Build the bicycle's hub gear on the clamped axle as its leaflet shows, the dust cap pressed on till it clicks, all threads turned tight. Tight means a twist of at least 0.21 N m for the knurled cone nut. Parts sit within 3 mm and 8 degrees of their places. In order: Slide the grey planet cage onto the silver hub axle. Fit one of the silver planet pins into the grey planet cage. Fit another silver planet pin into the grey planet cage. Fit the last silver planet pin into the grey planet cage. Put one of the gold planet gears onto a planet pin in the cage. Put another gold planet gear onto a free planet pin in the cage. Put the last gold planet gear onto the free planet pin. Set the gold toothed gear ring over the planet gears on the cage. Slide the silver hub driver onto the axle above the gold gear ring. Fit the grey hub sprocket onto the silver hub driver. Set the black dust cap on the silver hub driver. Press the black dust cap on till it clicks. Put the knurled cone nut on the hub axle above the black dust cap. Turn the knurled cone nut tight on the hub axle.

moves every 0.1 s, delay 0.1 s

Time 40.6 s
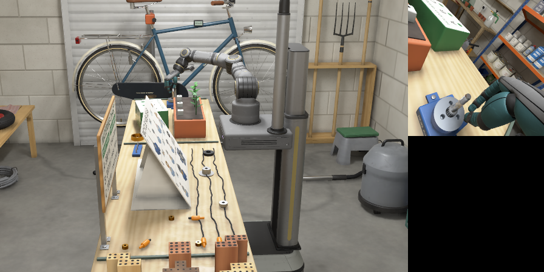C519 R459663897501599488412495453000t513531605i514547606m505536563e542620869

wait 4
R499499499
hold
hold
R499500499
Re498489497
Re494480494
Re491473491
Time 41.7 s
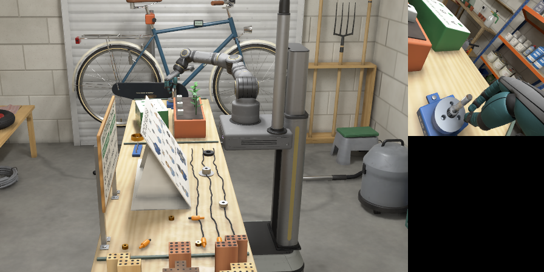C519 R459663896501599487412495453000t513531605i514547606m505536563e542619869

Re489474490
Re488477490
Re486479489
Re485481488
Re483482487
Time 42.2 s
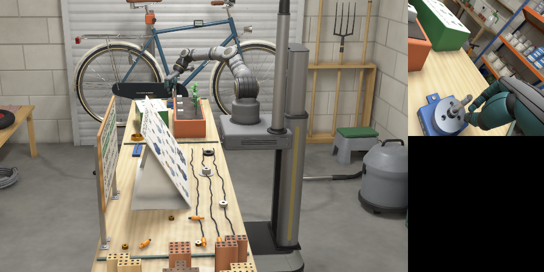C519 R459663896501599487412495453000t513531605i514547606m505536563e538609865

Re482485487
Re481487487
Re484490489
hold
hold
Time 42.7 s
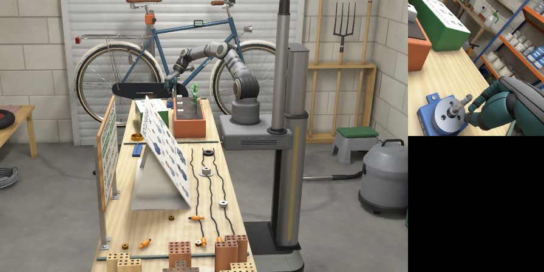C519 R459663896501599488412495453000t513531605i514547606m505536563e530602859

hold
hold
R503490510
R507480520
R509465527
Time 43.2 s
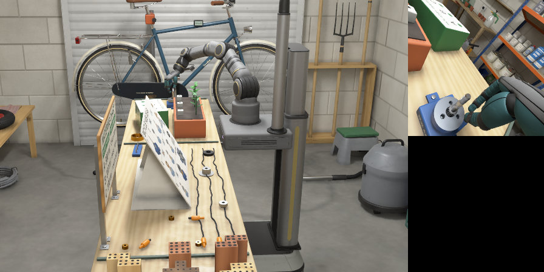C519 R459661898501599488412495453000t513531605i514547606m505536563e529602859

R509456526
R503452509
R496453487
R492460474
R491469473
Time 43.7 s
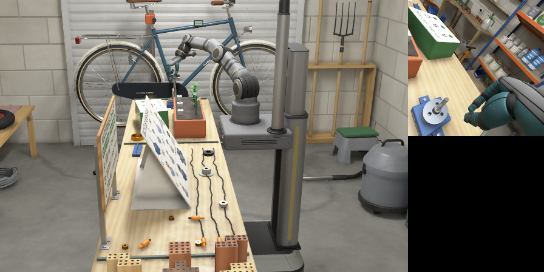C519 R461643902501599488412495453000t513531605i514547606m505536563e526606860

R494481481
hold
hold
hold
hold
hold
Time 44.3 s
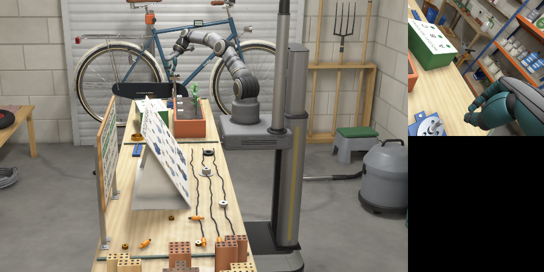C519 R459636896501599488412495453000t513531605i514547606m505536563e528598855

R499501499499500499500
R499502499e493501497
R499503499e490499494
Re488497492
R500499499e489497492
R500497500e491498493
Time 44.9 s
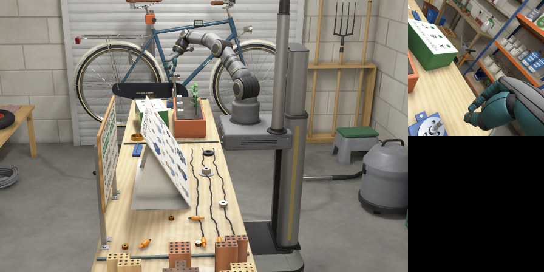C519 R459637896502599487412495453000t513531605i514547606m505536563e525598854

R500496500501500501500e494498495
R499497500e497499497
hold
hold
hold
R497501486t500497500i499504500
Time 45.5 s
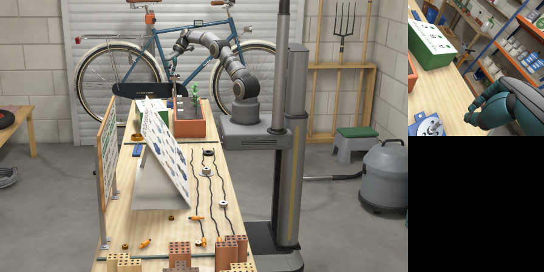C519 R459636896501599488412495453000t513531605i514547606m505536563e523597852

R495503470t500494500i499507500
R492504450i499506500
R491506438
R489507429
R488508424
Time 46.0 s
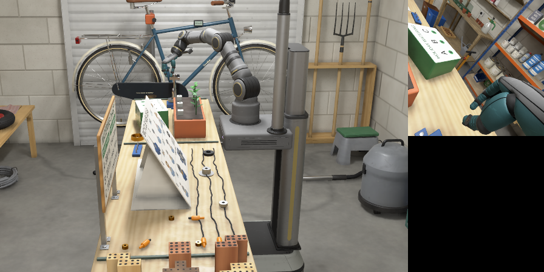C519 R457638883501599488412495454006t512526605i513553605m505536563e526585842

R488508422
R488508422
R488508422
R488508422
R488508422499499500500
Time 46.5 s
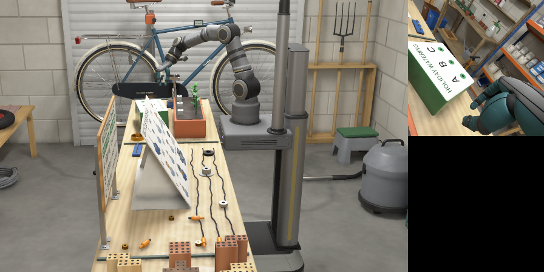C519 R451641850501599488412495454007t513526605i513553606m505536563e532574825

R487507422
R487507423
R488508423
R488508422
R488508422
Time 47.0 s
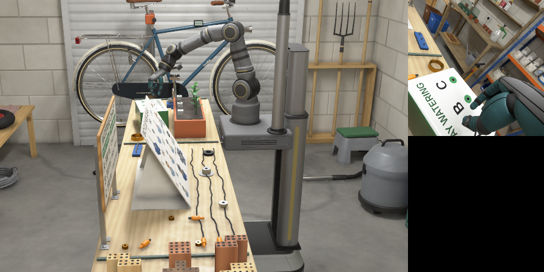C519 R446644816501599487412495453007t513526605i513553606m505536563e536571814

R487507422
R487508423
R487507423
R487507423
R487507422
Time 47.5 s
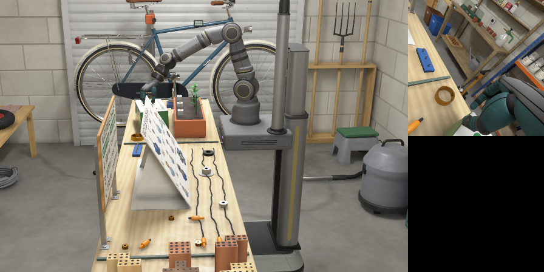C519 R440648782501599487412495453007t513526605i513553606m505536563e533571809

R488508422
R488511423
R488515427
R490526440
R493536456499500501500
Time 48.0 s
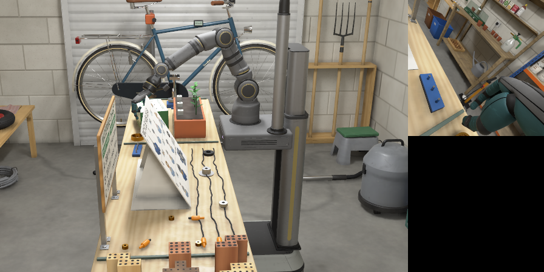C519 R435652749501599487412495453007t513526605i513553606m505536563e521576800

R496540476
R498535490
R499522499
R500511501
hold
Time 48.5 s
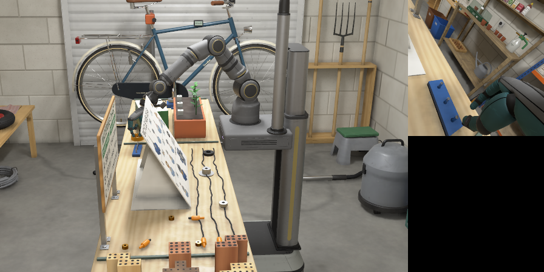C519 R433667737500599487412494453007t513526605i513553606m505536563e513583792

hold
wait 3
R500499501
R500499502
hold
hold
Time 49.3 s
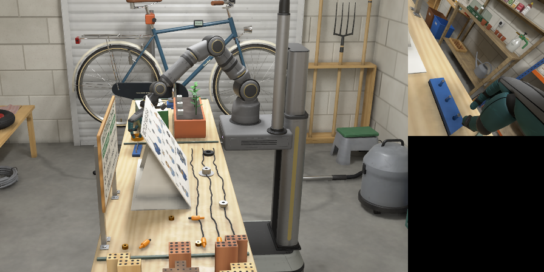C519 R433667737500599487412494453007t513526605i513553606m505536563e513583792

hold
R501507497
R503513494
R503518494
R501517497
R500512500
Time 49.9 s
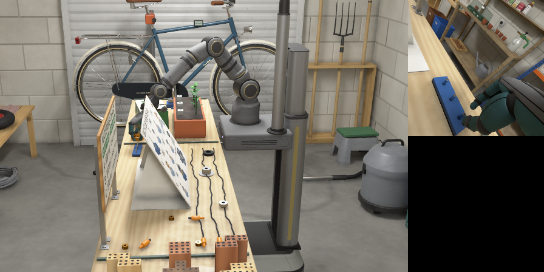C519 R434671736500599487412494453007t513526605i513553606m505536563e512584791

hold
hold
hold
Rt500503500i500497500
Rt500506500i501494500
Rt500503499i500497499
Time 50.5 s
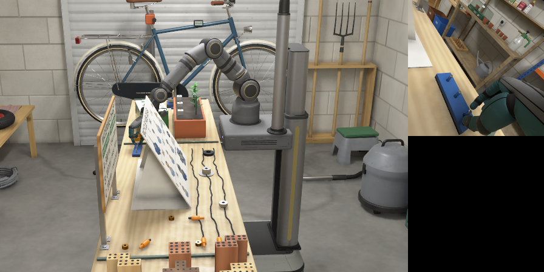C519 R434674736500599487412494453006t513526605i513553606m505536563e510585791

Rt501506498i501494498m500500498
Rt500501500i500499500m500500499
Rt500504499i500496499m500500499
Rm500500498
Rt500502499m500500497
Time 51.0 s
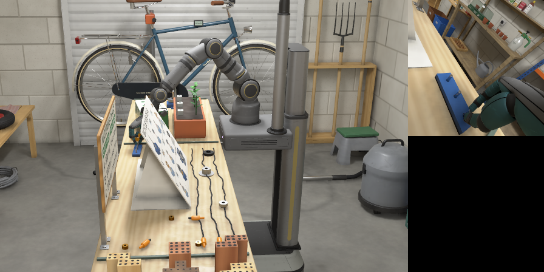C519 R434674736500599487412494453000t513531604i513548605m505537562e510585791

hold
Ri500498500m500500498
Rm500500498
hold
hold
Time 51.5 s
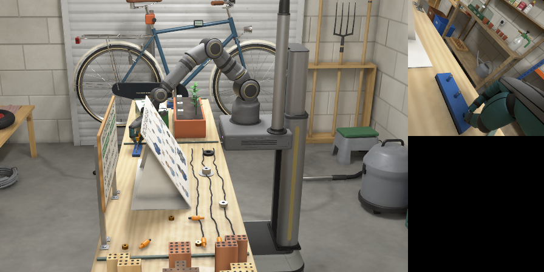C519 R434674736500599487412494453000t513531604i514547605m505537558e510585791

R500498500
R500496500
R500492500t501503500
R500488501
R500484501
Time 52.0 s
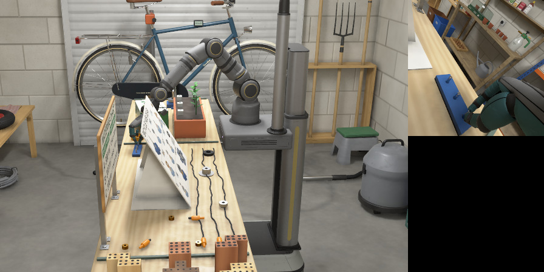C519 R434673735500599487412494453000t513531604i514547605m505537557e511585791

R500483501i500497499
R500488501t500503499
hold
hold
hold
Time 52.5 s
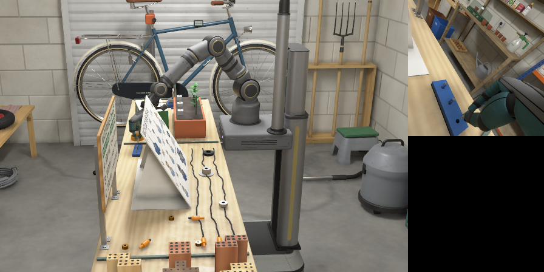C519 R434668735500599487412494453000t513532604i514547605m505537557e513583791

R499485501
R500470502
R500452507
R502443515
R504446534
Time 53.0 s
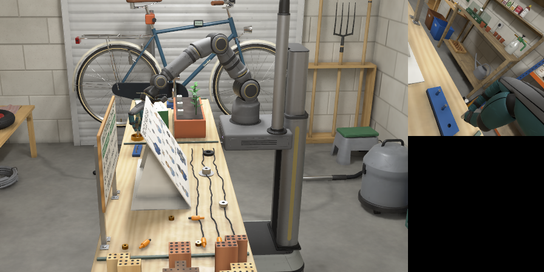C519 R434657737500599487412494453000t513532604i514547605m505537557e517580792

R507456552500501500500
R509473567
R510486574499502500500i501496499
R510496577t501504499
R510499578i501495499m500500499
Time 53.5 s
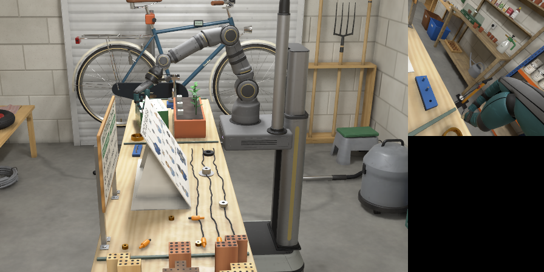C519 R437643761499599486411493454000t513532604i514546605m505537557e529572803

R511500578500501500500
R511500578500501500500t500503499i500497499
R511500578500502500500
R510500578t500502500i500498499m500500501
R510501578500502500500t500501500i500499500
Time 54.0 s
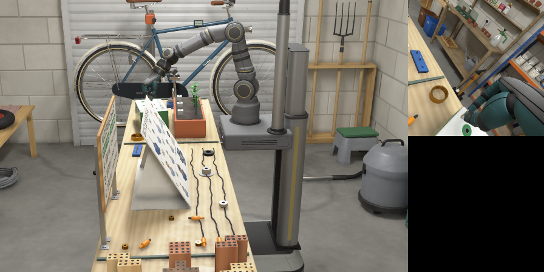C519 R442642794499599485410492456000t513531604i514546605m506537556e537570809

R510500578m500500502
R510500578499501500500i500499500m500500502
R510500578500501500500i500499499m500500502
R510500578500502500500t500501500m500500502
R510500578500502500500
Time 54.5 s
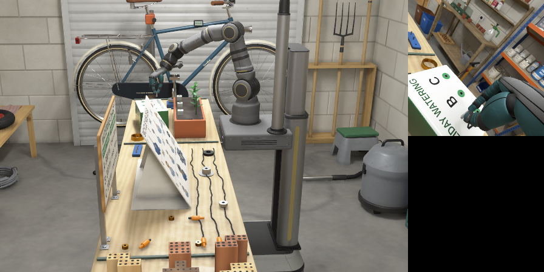C519 R447642828498599484410491458000t513531604i514547605m506537559e536571815

R511500577
R511501577500501500500m500500501
R511501578500502500500
R510501578
R510500578500502501500
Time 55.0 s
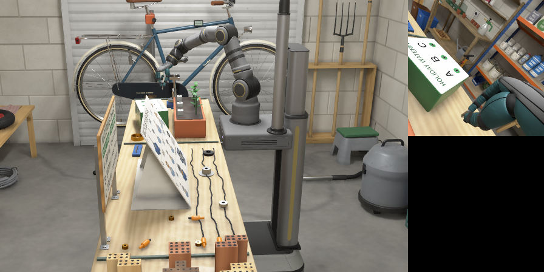C519 R451643861497599484409491460000t513531605i514547605m506537561e529576827

R510501577
R511504576499502501500i500500501
R510509572
R507523555i500499500
R505535534i500499499
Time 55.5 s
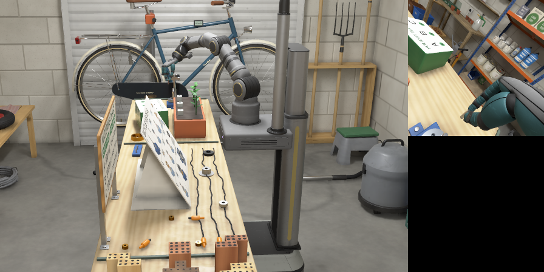C519 R456645894496598482408490462000t513531605i513548606m506537561e522592847

R503539512t500502500i500497499
R504535499501501500500
R505529492i500498500
R506524490t500499500i500502500m500500502e499491493
R504516492
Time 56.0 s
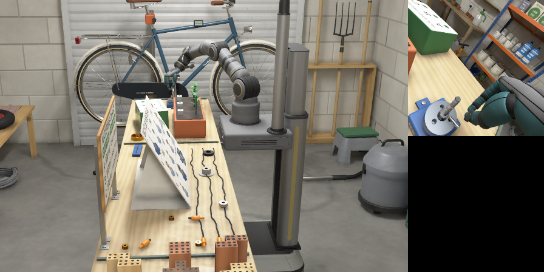C519 R458660898496598483408490463000t513533605i514545605m506537561e521600853

hold
R500502499
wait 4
R499500499
hold
hold
B500495500
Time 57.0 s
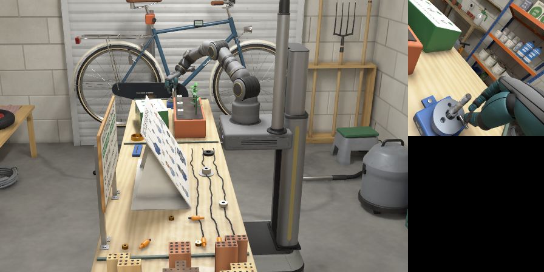C519 R459663897496598483408490463000t513531605i514548605m506537563e521598852

B501483501
R500500501 B502467501
B502456501
B502454501
B502462501
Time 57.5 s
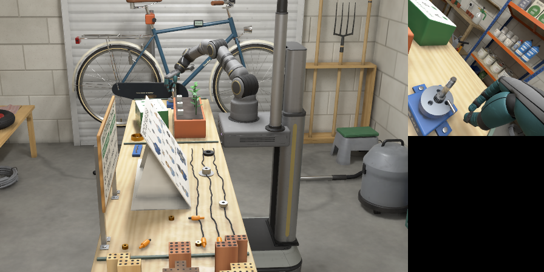C519 R457663908496599483408490463000t513531605i514548605m506537563e519598863

B501479501
hold
hold
hold
hold
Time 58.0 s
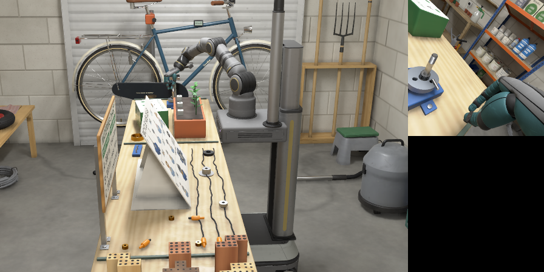C519 R456662918496599483408490463000t513531605i514548605m506537563e518598873

hold
hold
hold
R500500498497502498500t500495500i499505500
R500500497494504496500
R500500495491506493500t500495500i499505500
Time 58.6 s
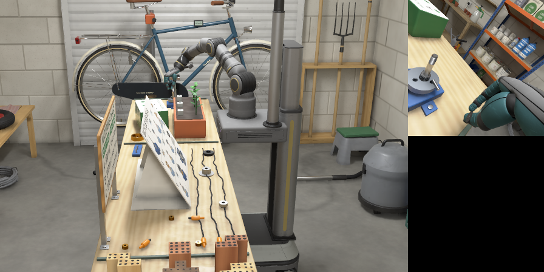C519 R456663918497598481407490464002t513529605i513550605m506537563e518598873

R500500494489507491500
R500500492487508490500
R500501492486509490500
R501501492485510489500
R501501492485510489500
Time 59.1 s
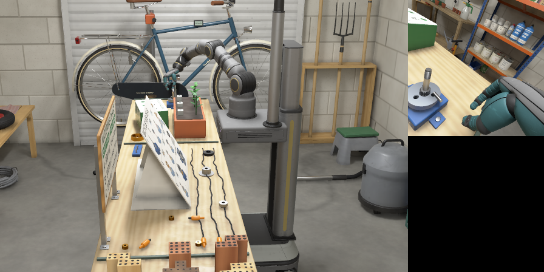C519 R457663914507593464403498476007t513526605i513553605m506537563e516601875

R501500492485510489500
R501501492485510489500
R501501491485510489500
R501501491485510489500
R501501491485510489500
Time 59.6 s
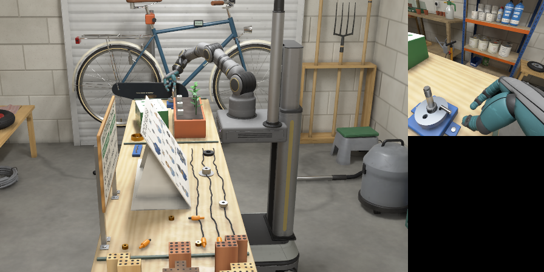C519 R457663910514581443401510490007t513526605i513553605m506537563e515606876

R501501492485510488500
R502502492484510488500
R502502492485510489500
R502502492486509490500
R501501493488508492500
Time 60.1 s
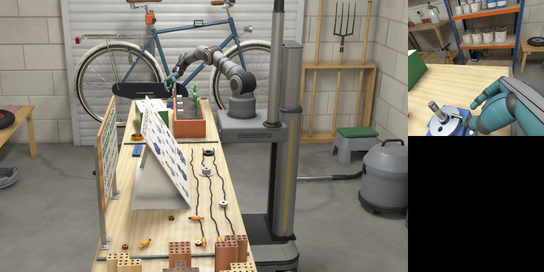C519 R458663906516563424403526501007t513526605i513553605m506537563e514610878

R501501494490506493500
R501500495493505495500
R501500497496503497500
hold
hold
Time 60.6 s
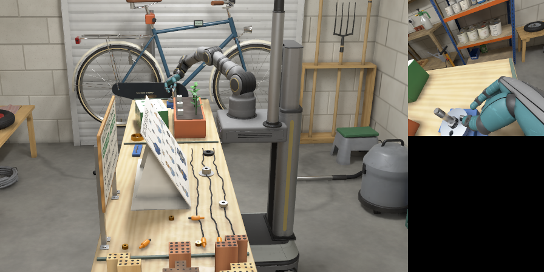C519 R459663904515552416406534505007t513526605i513553605m506537563e515610878

hold
hold
R499500499
hold
R500500498
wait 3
R498507497
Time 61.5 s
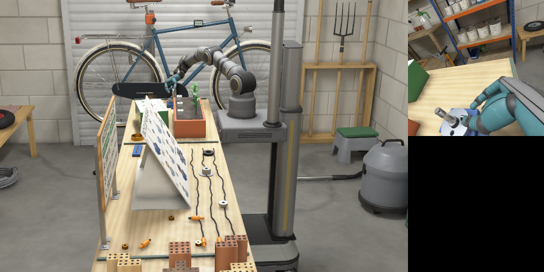C519 R459663903515551415406534505007t513526605i513553605m506537563e515610878

R498514495
R498516494
R500513495
R501509496
R502508497
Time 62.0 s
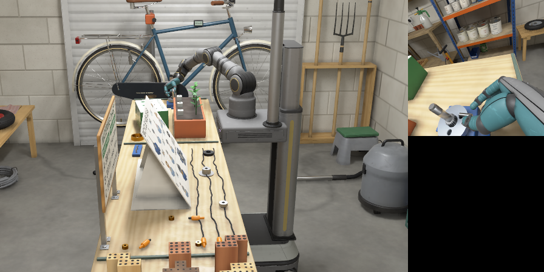C519 R459668902515551415406534505007t513526605i513553605m506537563e514611878

R501505498
hold
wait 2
Rt500506500i501495500
hold
Rt500503499i500498499
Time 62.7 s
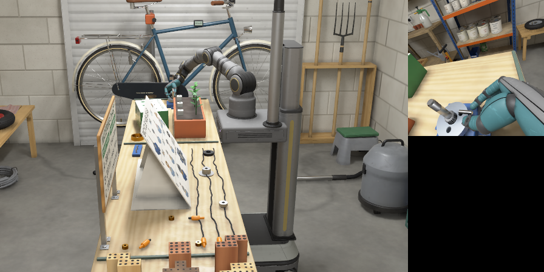C519 R459670901515551415406534505006t513526605i513552606m506537563e514610878

Rt501507498i501494498m500500498
Ri501494498m500500497
Rt500506499
Ri500496499m500500497
Rm500500497
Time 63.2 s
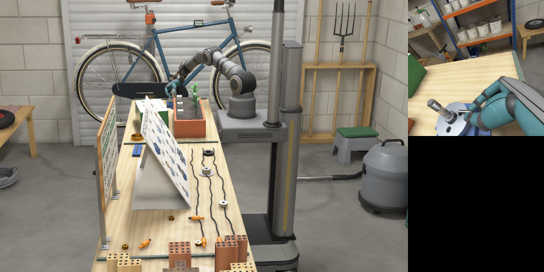C519 R459670901515551415406534505000t513532604i514547605m506537560e514610878

hold
Rm500500497
hold
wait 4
R500499499
R500497500
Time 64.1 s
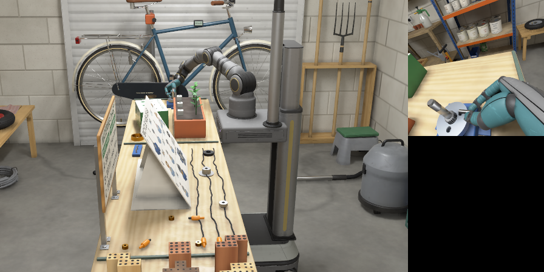C519 R459670901515551415406534505000t513532604i514547605m506537556e514611878

R500495500
R499492502
R499490503
R499487505
R500485507
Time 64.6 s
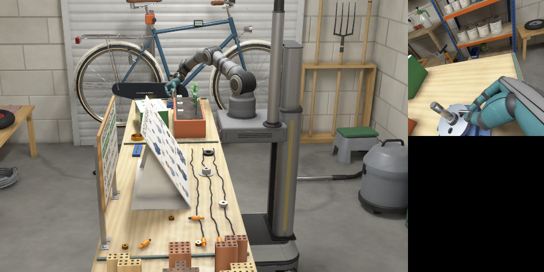C519 R459668901515551415406534505000t513532604i514547605m506537556e514610878

R500485508
R500487507
R500491505
hold
hold
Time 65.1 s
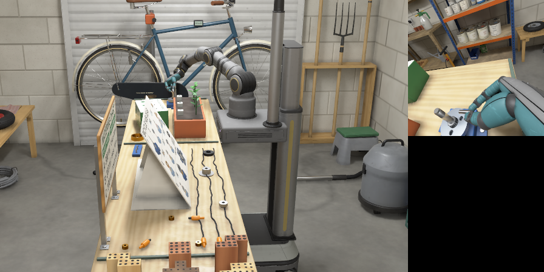C519 R459662905515551416406534505000t513532604i514547605m506537556e515611879

R499499500
hold
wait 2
R500486500
R500472499
R500461497505501499500
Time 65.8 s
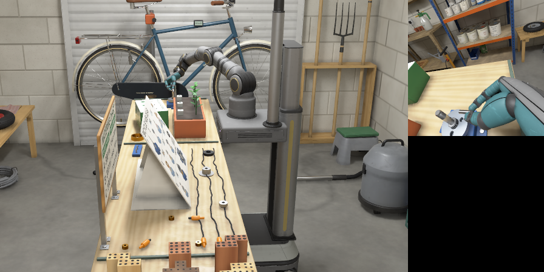C519 R459659905515551415406534505000t513532604i514547605m506537556e515611879

R499460493511502498500
R499469489518503497500
R499480485524504496500
R499490484527504496500
R500494483528504496500
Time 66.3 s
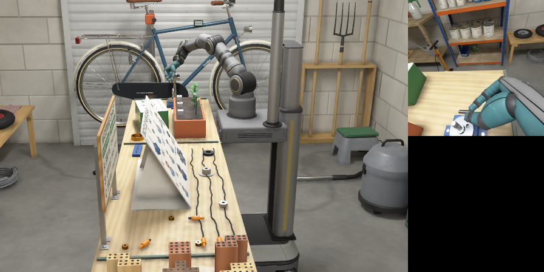C519 R459647902514568428408535516000t513532604i514547605m506537556e517595869

R500496483528504496500
R500497483528504496500
R499498483529505496500
R499498483529505496500
R499498482528505495500
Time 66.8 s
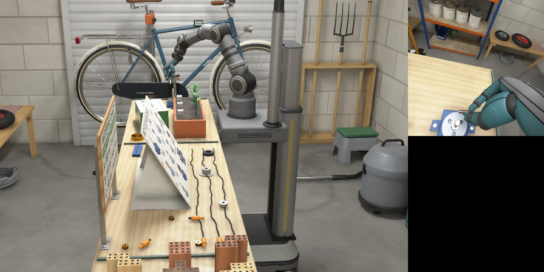C519 R459646895515591461412530537000t513532604i514547605m506537556e523578850

R499498483528504495500
R498499483528504496500
R498499483529504496500
R498500482529504496500
R498500482528504496500
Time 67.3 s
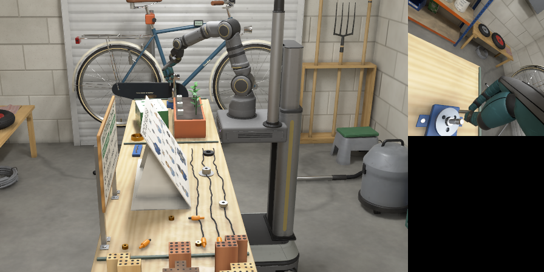C519 R459646889520598501417517553000t513532604i514547605m506537556e532571836

R498502483528505496500
R498505484527505497500
R497515488522504498500t502504498
R498525493515502499500
R500531500508501499500
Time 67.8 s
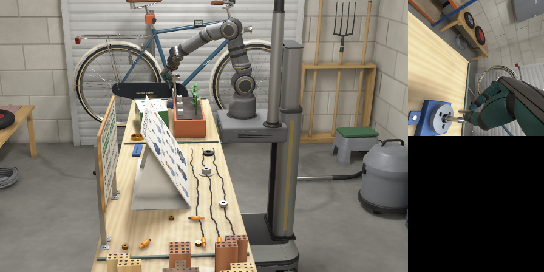C519 R458649883526590535421499561000t513532604i514547605m506537556e535570830

R503532506
R504529510
R505525511
R504516508
R502508504
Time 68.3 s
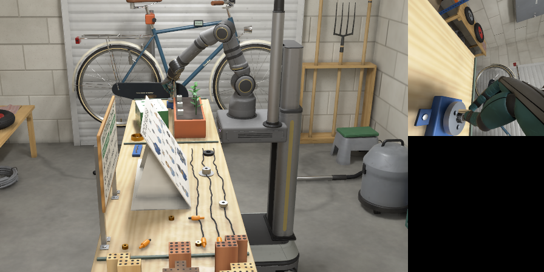C519 R460662886527588539421497561000t514532604i514547605m506537556e527572828

Rt499504499
hold
hold
hold
hold
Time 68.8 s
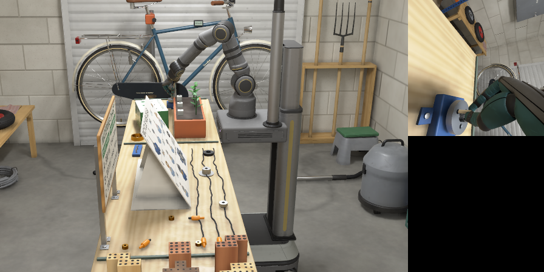C519 R460663887527588539421497561000t513532604i514547605m506537556e525572828

R499499501
hold
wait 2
R500503503501500501500e497501496
R501505505e495502495
R501505504501500501500
